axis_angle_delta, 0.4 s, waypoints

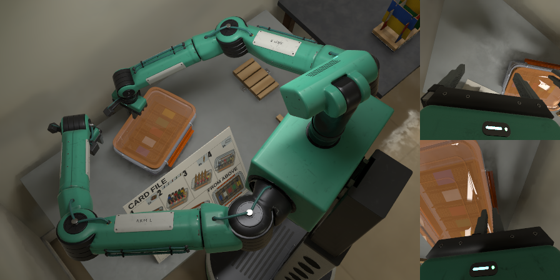R 669 51 121, -1 1 -100, 99 13 -1, 12. L 647 276 200, -1 0 -100, 14 -99 0, 110. Base. Camera -10 584 1749, 22 -35 -91, -80 -60 3

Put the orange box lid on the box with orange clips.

right position: 0.0 0.0 -0.3; rotation: 0.24 0.97 -0.06 0.5; gripper: 0.0
left position: 0.0 0.0 0.0; rotation: 0.99 -0.10 -0.12 0.1
base: 0.0 0.0 0.0
